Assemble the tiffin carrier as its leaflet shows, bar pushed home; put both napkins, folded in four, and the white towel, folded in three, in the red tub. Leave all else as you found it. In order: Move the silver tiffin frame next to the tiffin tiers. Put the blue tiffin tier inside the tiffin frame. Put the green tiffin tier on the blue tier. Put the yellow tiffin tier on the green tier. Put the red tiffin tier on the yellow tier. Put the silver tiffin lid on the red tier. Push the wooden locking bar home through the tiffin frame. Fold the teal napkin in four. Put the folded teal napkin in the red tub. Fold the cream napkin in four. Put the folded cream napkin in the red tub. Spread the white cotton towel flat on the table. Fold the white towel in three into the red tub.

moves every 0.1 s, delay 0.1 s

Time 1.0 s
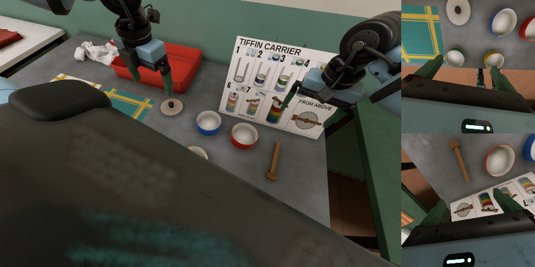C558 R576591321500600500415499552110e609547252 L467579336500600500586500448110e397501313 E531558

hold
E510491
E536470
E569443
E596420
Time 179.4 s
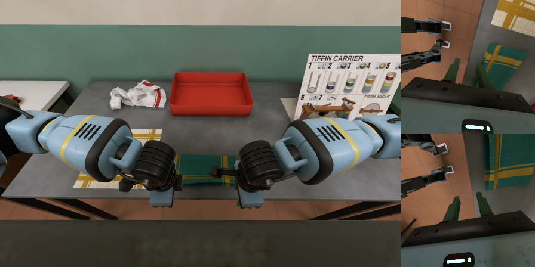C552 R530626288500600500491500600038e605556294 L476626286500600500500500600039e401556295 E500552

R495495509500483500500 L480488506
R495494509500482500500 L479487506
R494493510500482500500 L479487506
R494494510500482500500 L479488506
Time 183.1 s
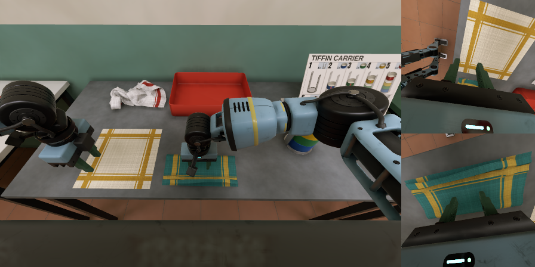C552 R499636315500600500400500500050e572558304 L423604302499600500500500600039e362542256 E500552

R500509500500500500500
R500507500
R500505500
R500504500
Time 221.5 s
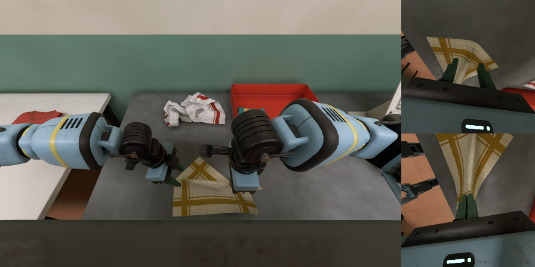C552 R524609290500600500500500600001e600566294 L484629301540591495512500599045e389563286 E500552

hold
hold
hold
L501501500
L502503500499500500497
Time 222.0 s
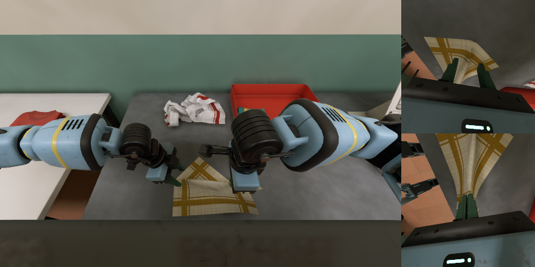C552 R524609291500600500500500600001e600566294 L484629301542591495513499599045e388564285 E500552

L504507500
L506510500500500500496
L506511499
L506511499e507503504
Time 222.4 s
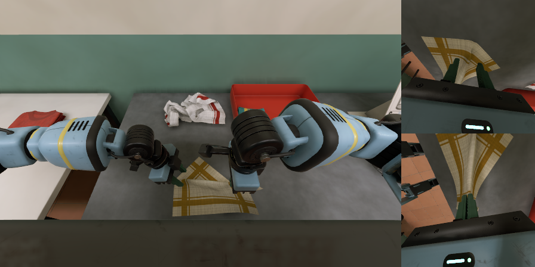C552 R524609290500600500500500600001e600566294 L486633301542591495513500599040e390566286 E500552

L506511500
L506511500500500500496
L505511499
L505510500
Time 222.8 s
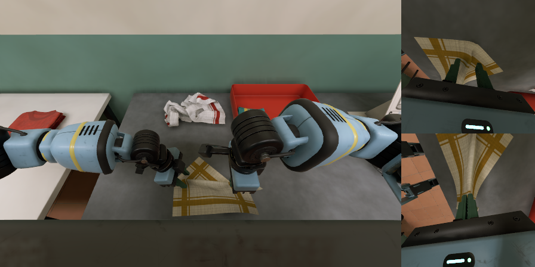C552 R524609290500600500500500600001e600566294 L488637301542591494513500599036e393567288 E500552

L504507500
L503505500
hold
hold
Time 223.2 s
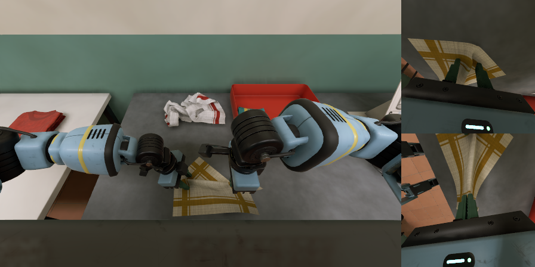C552 R524609290500600500500500600001e600566294 L490640301542591494513500599036e395569288 E500552

hold
hold
L500500500500500500495
hold
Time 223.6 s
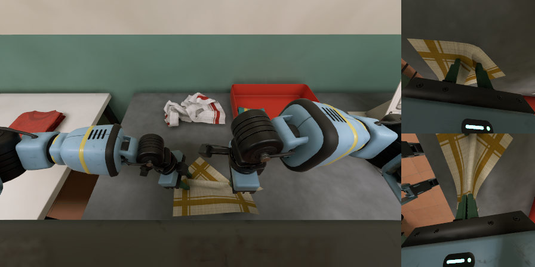C552 R524609291500600500500500600001e600566294 L490640301542591494513500599036e395570288 E500552

hold
hold
L500500500500500500495
hold
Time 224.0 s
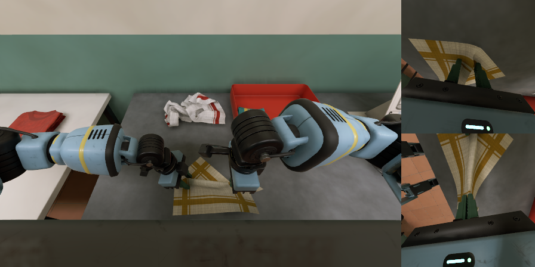C552 R524609291500600500500500600001e600566294 L490640301542591494513500599026e395570288 E500552

L500500500500500500495
hold
hold
hold
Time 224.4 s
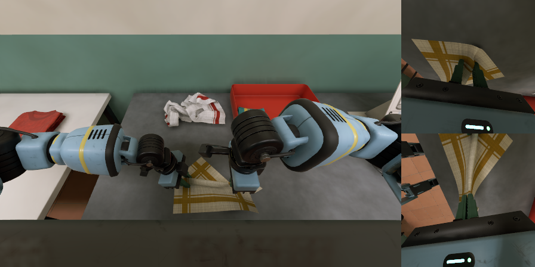C552 R524609291500600500500500600001e600566294 L490640301542591494513500599021e395570288 E500552

L500500500500500500493
hold
hold
hold
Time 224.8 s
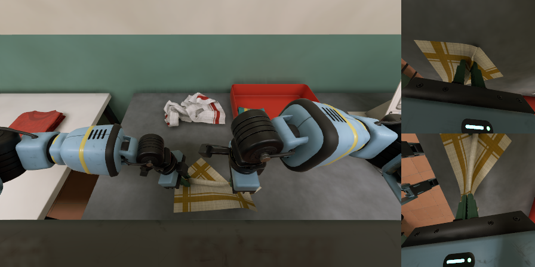C552 R524609291500600500500500600001e600566294 L490640301542591494513500599014e395570288 E500552

L500500500500500500493
L500500500500500500493
L500500500500500500495
hold
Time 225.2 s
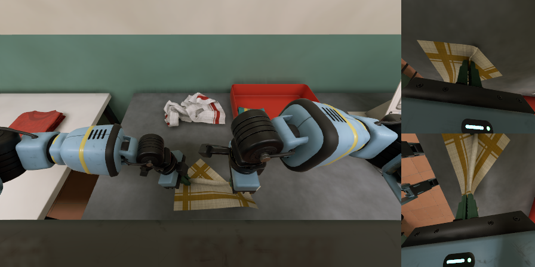C552 R524609291500600500500500600001e600566294 L490640301542591494513500599002e395570288 E500552

hold
hold
hold
hold
hold
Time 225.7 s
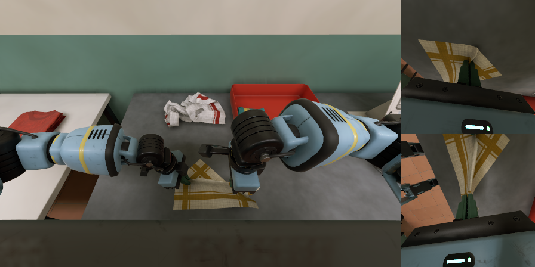C552 R524609291500600500500500600001e600566294 L490640301542591494513500599002e395570288 E500552

hold
hold
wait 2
L499498499
L498495498500499501500
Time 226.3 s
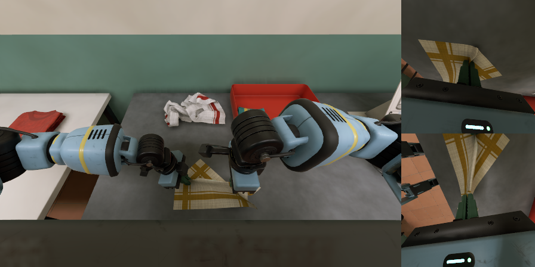C552 R524609290500600500500500600001e600566294 L490640301542591494513500599002e395570288 E500552

L496491497
L494488496501499502500
L493487494501498503500
L493486494501497503500
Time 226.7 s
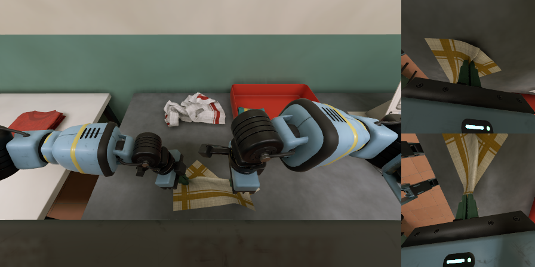C552 R524609290500600500500500600001e600566294 L488636300540592496511499599002e393568288 E500552

L493486494
L493486494500498502500
L493486493501498503500
L494485493501498503500
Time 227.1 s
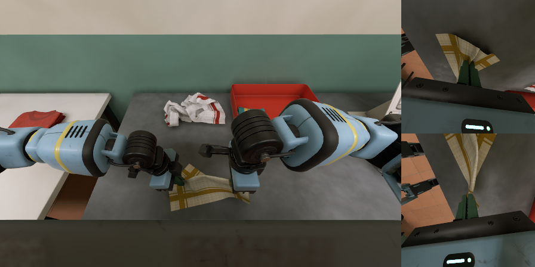C552 R524609290500600500500500600001e600566294 L485630297537593498507499600002e390564287 E500552

L495485493500498503500
L495486493500498503500
L495486492500497503500e498488501
L495485492499497503500
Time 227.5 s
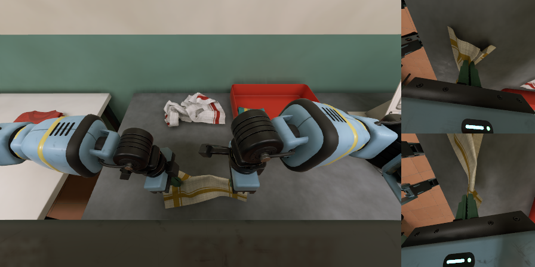C552 R524609291500600500500500600001e600566294 L482623293532595500504498600002e389560287 E500552

L495485492499498503500
L496487491499498503500
L497486492499498503500
R500500500 L497487492499498502500
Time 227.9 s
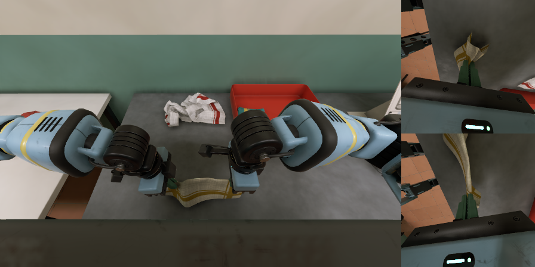C552 R524610291500600500500500600001e600566294 L481618290528596500501500600002e389557287 E500552

L498490494499498502500
L498494497
L500497498
hold
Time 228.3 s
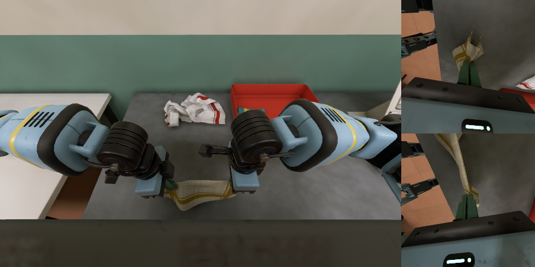C552 R524610291500600500500500600001e600566294 L480614288526597500499501600002e389554288 E500552

hold
hold
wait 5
L500500499498500501500
R500500499 L499500499495500502500
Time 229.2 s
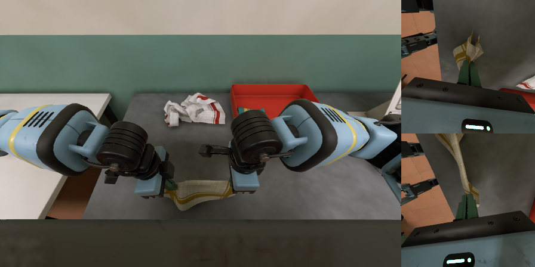C552 R524610291500600500500500600001e600566294 L480614288526597499499501600002e389554288 E500552

R500500498 L499500498492500503500
R500500497 L499499497488501504500
R500500497501499500500 L499499496486501505500
R500500497 L499498496485501505500
